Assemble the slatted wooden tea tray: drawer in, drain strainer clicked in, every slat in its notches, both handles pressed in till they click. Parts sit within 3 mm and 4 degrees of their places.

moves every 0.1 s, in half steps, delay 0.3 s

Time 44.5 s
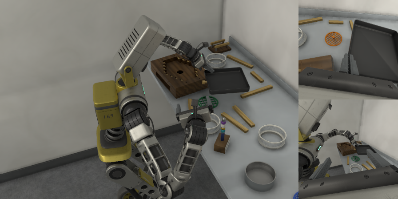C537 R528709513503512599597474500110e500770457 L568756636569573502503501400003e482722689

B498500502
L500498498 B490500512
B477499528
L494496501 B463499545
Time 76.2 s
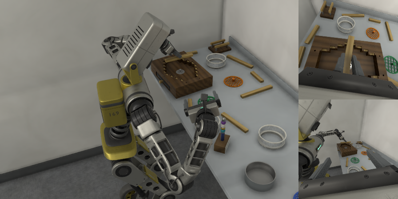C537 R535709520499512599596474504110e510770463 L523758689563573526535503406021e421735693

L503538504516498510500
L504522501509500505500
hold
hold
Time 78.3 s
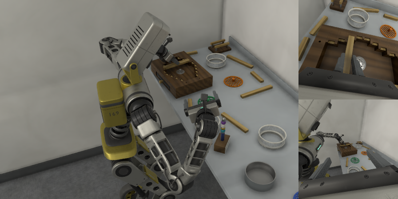C537 R535709520499512599596474504110e510769464 L522772693562574528541500409021e417735690

L500500498500500500510
L500500498500500500505
L500496500
L500484502
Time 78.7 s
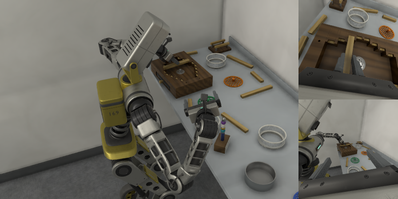C537 R535709520499512599596474504110e510770464 L522772693562574528541500409031e417735690

L500466502
L500444502
L501430506
L505440532500504500500
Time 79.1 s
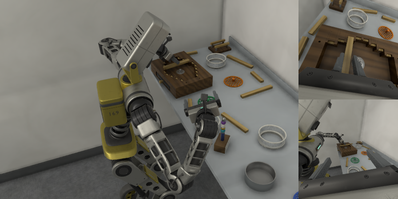C537 R535709520499512599596474504110e510769464 L522767693562574528541500409026e417735691

L511458561500506500504
L514480585500508500500e509504505
L516494597500508500500e513504506
L516498601500510500500
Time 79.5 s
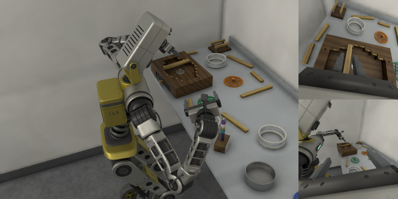C537 R535709520499512599596474504110e510769464 L523756702563574526538500408030e419734692

L516500601502510500504
L516502601502510500500
L516502601502508500500
L516508601500508500500
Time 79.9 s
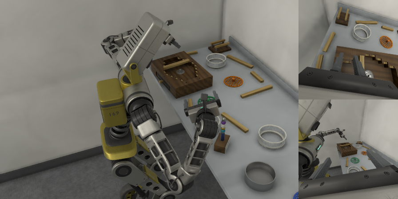C537 R535709520499512599596474504110e510770463 L526755720564574521532500405034e423734693

L518520594500508500503
L519542578502506500500
L518562558502504500500
L515574534502502500500
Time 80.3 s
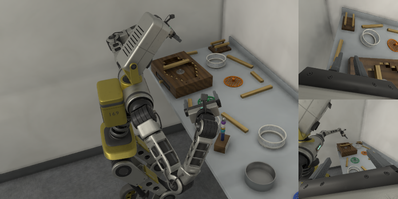C537 R535709520499512599596474504110e510770463 L530758743566574516525499403037e432731697

L512572516
L509558507
L506540501500500500500
L504522499
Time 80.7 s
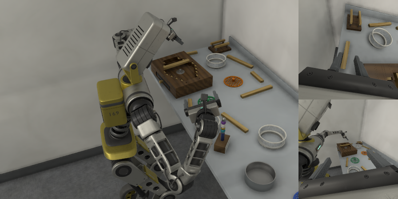C537 R536709520499512599596474504110e510770463 L533771750566574516524500403037e439730698

hold
hold
hold
L507508503
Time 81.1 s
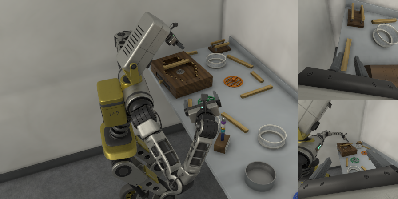C537 R535709520499512599596474504110e510770463 L534777750566573516523500403037e440730699

L517518506
L527532506
L532538510
L527538508
L521532507
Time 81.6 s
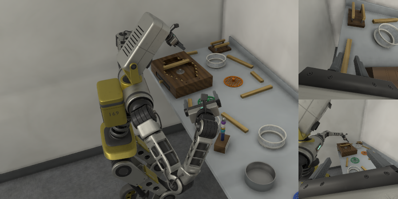C537 R535709520499512599596474504110e510770463 L537781751566573516523500403037e444730699

L515528504
L510524503
L506516501
hold
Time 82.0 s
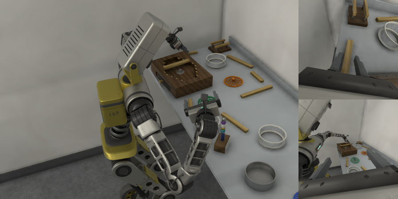C537 R535709520499512599596474504110e510770463 L542788752566574516523500403037e451731700

hold
L502500500500500500463
hold
hold
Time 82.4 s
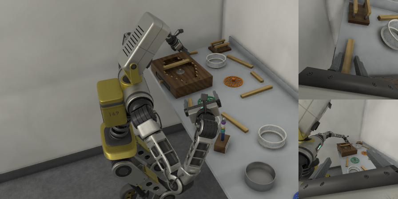C537 R535709520499512599596474504110e510770463 L543790753566574516524500403037e452732700

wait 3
L500484500
L500466500
L498442500
L498424500
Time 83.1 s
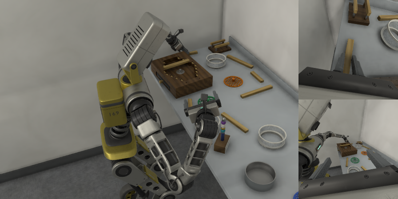C537 R535709520499512599596474504110e510770463 L543790752566574516524500403021e452732700

L500410498
L499404494
L489406479500498500500
L478416461500496500500
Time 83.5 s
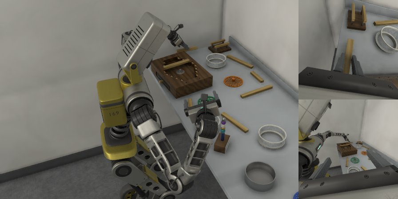C537 R535709520499512599596474504110e510770463 L543774752566574516523500403021e450729700

L467442438500494500500
L461470423500492500500
Re500502500 L455490413500492500500e429528484
L455498409498492500500
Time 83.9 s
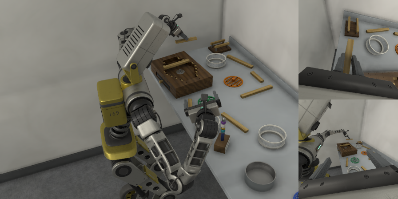C537 R535709520499512599596474504110e510770463 L540758746566573518526500403021e441729699

L454502408498492498500
L452504408498492500500
L452504408498492500500
L455506409498492500500e454522476
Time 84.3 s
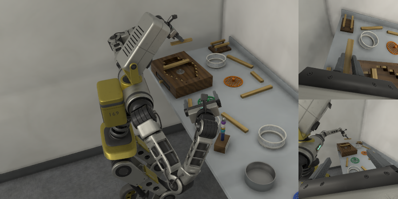C537 R535709520499512599596474504110e510770463 L531755728564573522532501405021e427735695

L460514417494494499500e462522477
L467526428488494498500e462518477
L481542452479496497500e469516480
L495552477475498493500
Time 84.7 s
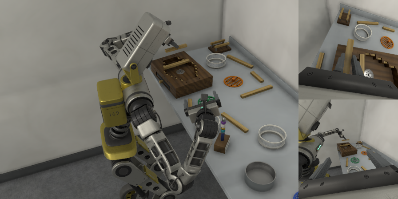C537 R535709520499512599596474504110e510770463 L521755709564573526538500408021e416739690

L501550494477500493500
L502538502483500496500
L502520502492500497500
hold
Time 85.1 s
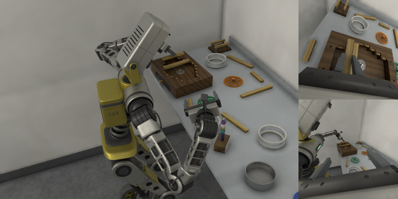C537 R536709520499512599596474504110e510770463 L517764701566573517541485410021e411742686

hold
hold
L500508500
L500514500
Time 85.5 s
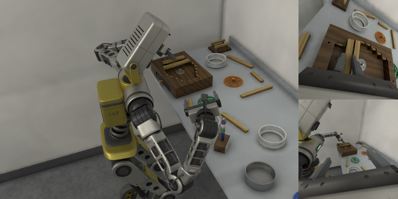C537 R535709520499512599596474504110e510770463 L518768701567573513540479411021e411742686

L502512502
L505506503
hold
L500502502502500498500
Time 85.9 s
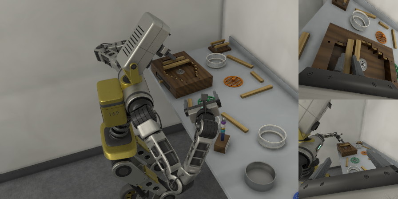C537 R535709520499512599596474504110e510770463 L518770701567573513540479411021e410742685

L498504502
L498504502504500499500
L500504500507500503500
L500506500511500505500
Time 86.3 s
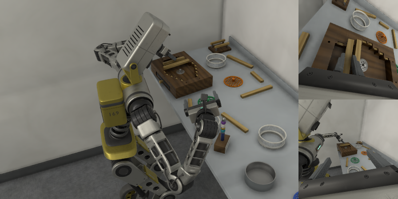C537 R535709520499512599596474504110e510770463 L518771701568572514540480411021e410742685

hold
hold
hold
L498500502502500500510
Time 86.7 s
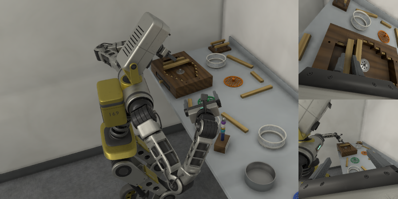C537 R536709520499512599596474504110e510770463 L518771701566573518541485410021e410741686

L498500502502500500505
hold
L500500500
L500498500
L500484500
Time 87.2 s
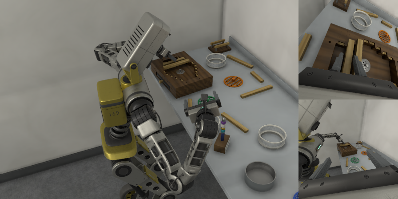C537 R535709520499512599596474504110e510770463 L518771701566573518541486410026e410741685

L500464500e511506505
L500440502
L495428509500500502503
L481442537503500504500
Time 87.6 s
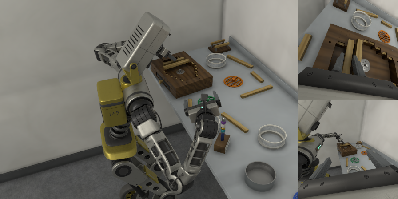C537 R535709520499512599596474504110e510770463 L518769701566573518541486410026e411742686

L465466568505498505503
L452486590507496507500e493508493
L447498596509494509503e493508493
L449506598509494509500e493504495
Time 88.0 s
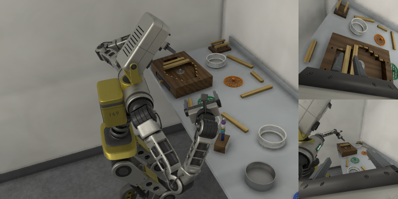C537 R536709520499512599596474504110e510770463 L515757707565574519541488410032e412741687

L453518594507496509500e495502497
L463540582507496507500
L477562564507496505500
L493576539
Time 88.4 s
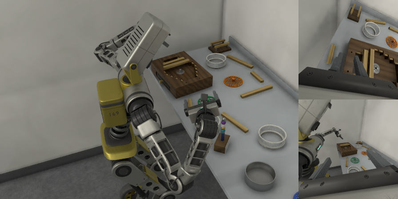C537 R535709520499512599596474504110e510770463 L503757729559576526545496411035e411742686

L505576520502500502503
L507562509e502508500
L507544503
L504522501
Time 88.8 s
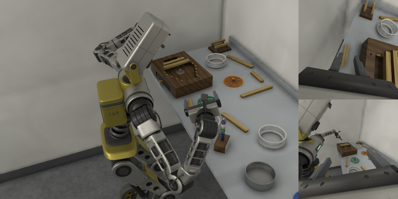C537 R535709520499512599596474504110e510770463 L500770739557577529546500411035e410742685

hold
hold
hold
hold
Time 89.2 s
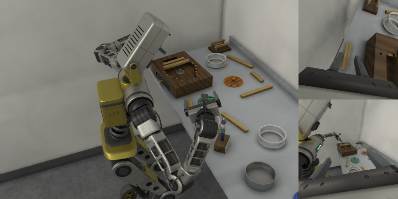C537 R535709520499512599596474504110e510770463 L501778740556577530546500411038e410743685

hold
L507516503
L513530508500498500500
L518540512
L520544511
L518540510
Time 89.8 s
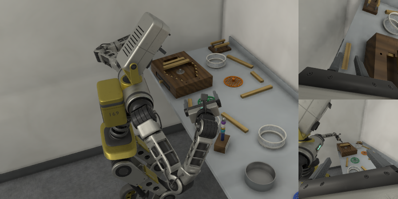C537 R535709520499512599596474504110e510770463 L502780740556577530546500411038e411743686

L513532506
L507518503
L502508502
L500502500
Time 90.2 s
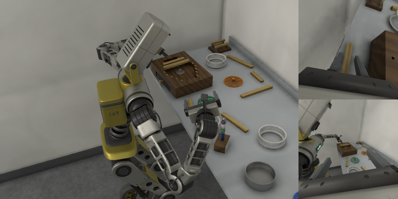C537 R536709520499512599596474504110e510770463 L507789742556577530547500412038e414741688

hold
L500500500500500500462
hold
hold
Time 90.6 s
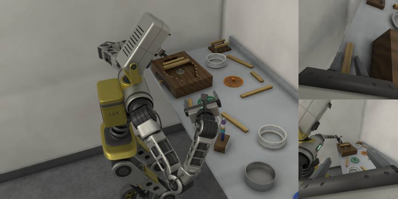C537 R535709520499512599596474504110e510770463 L507790742556577530547500412038e415741688

hold
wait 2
L500482500e500508498
L500460500
L500434500
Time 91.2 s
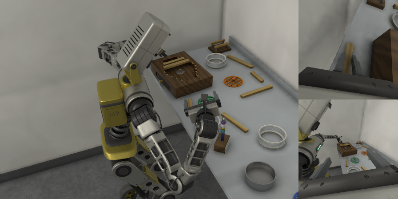C537 R535709520499512599596474504110e510770463 L507790742556577530547500412021e415741688

L500414498
L501400494e507496505
L502396486e513498508
L507408463500502500500
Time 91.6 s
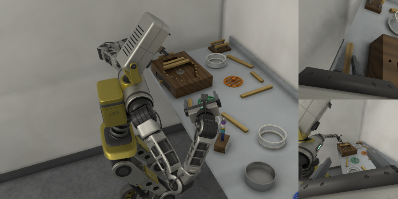C537 R535709520499512599596474504110e510770463 L507777742556577530547500412021e415741688

L513428434500504500500
L515458409500506500500
L518484396498506500500e489506493
L519506394496506499500e491510493
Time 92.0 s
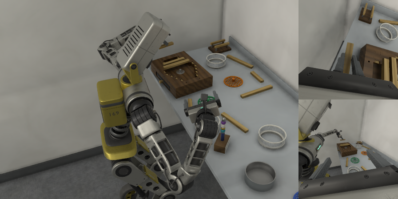C537 R535709520499512599596474504110e510770463 L508760737556577530546500411021e416740689

L519518404492506497500e495508495
L517538433481504495500
L515552464475502492500
L510552488475502493500
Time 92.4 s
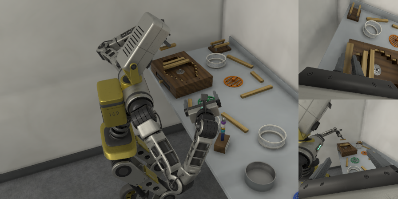C537 R536709520499512599596474504110e510770463 L512757713558577525542498409021e414741688

L506540499481500495500
L502522502489500495500
L500508502
hold
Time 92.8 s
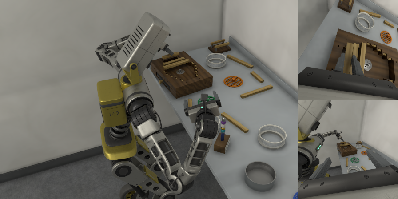C537 R535709520499512599596474504110e510770463 L514766708562578513541482410021e412742686

hold
L500508500500500502500
L502514500
L504512501
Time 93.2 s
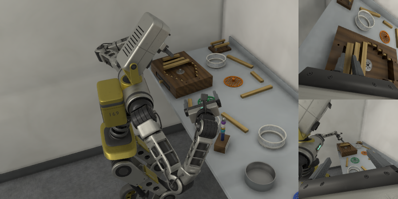C537 R536709520499512599596474504110e510770463 L514768709563577510540479411021e412743686

L506504501
L502502502502500498500
L500504502501500496500
L498504502501500496500
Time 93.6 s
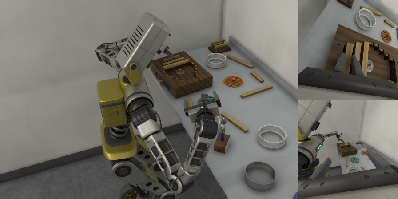C537 R535709520499512599596474504110e510770463 L515771709562578511541479411021e412742687

L498504502504500497500
L498504502508500501500
L500504500511500505500e504504501
hold
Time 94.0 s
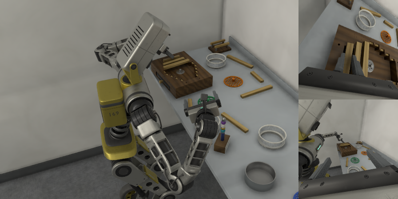C537 R535709520499512599596474504110e510770463 L515771709564576512540480411021e411743685

L500502500502500502500
hold
hold
L500500502500500500510
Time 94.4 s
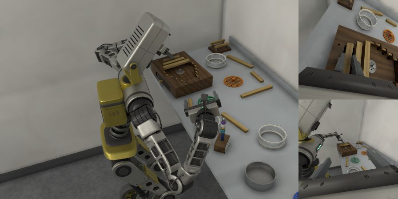C537 R535709520499512599596474504110e510770463 L515772709563577515541485410021e411743686

L500500502500500500505
hold
hold
L500498498
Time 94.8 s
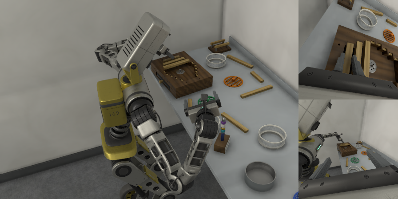C537 R535709520499512599596474504110e510770463 L515772709562577516541485410026e411743686

L498484498
L498466500
L500446500
L502436500
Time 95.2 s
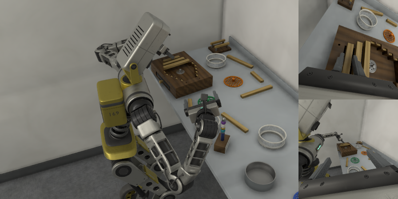C537 R536709520499512599596474504110e510770463 L515770709562577516541485410026e411743686

L502442500
L500458500
L500478500
hold
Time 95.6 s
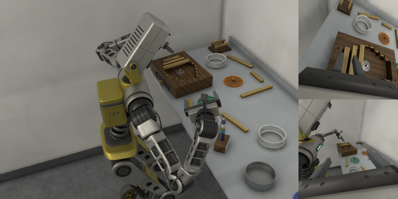C537 R536709520499512599596474504110e510770463 L515759709562577516541485410026e414741688

hold
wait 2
L498498500502502500500
L498494502
L497488505502504502500e500488502
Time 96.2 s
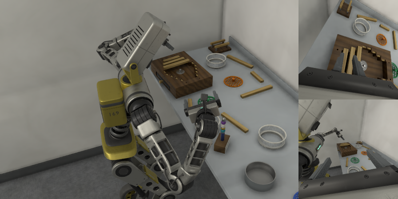C537 R535709520499512599596474504110e510770463 L515756709562577516541485410026e415741688

L497484505504508501500e496476501
L498482502506510501500e492470499
L500478502506510501500e494468501
L504472499506512501500e496462503
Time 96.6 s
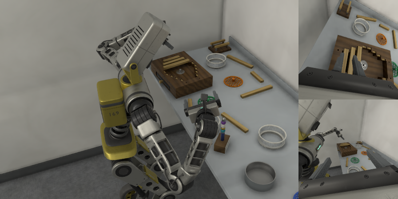C537 R536709520499512599596474504110e510770463 L514754710562577515538488408026e414738688

Re500500498 L508468497508516499500e498458500
L509468495508516499500e500458498
L513470492508516499500e502460500
L517470490508516499500e506460501
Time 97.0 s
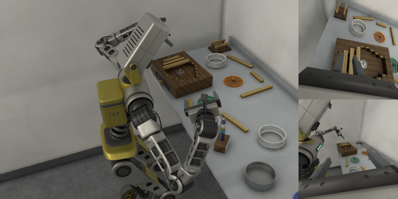C537 R536709520499512599596474504110e510770463 L515748709563576513529492405026e413730689

L518472487506516499500e510464503
L518476487504516497500e510472503
L516480488504514497500e508476501
L515484490504510497500e508480501
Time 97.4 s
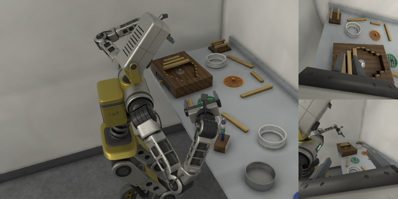C537 R535709520499512599596474504110e510770463 L518741707565575510517498402026e415722689

L511488492504506499500e504488501
L507494495502504500500e502496502
Le500498500
L500500500
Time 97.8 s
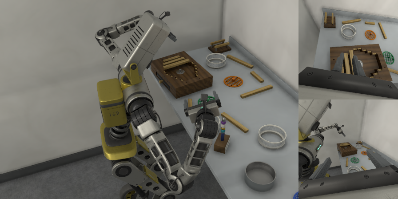C537 R535709520499512599596474504110e510769463 L521738705567574506509500400026e416718689

hold
hold
hold
B499500496
B499500490
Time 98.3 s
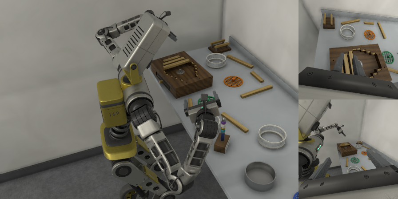C537 R535709520499512599596474504110e510770463 L521738705567574506508500400026e417718689

B500500482
B501500475
L502500500 B500500468
L502500498 B500500462
R498500498 B500500456
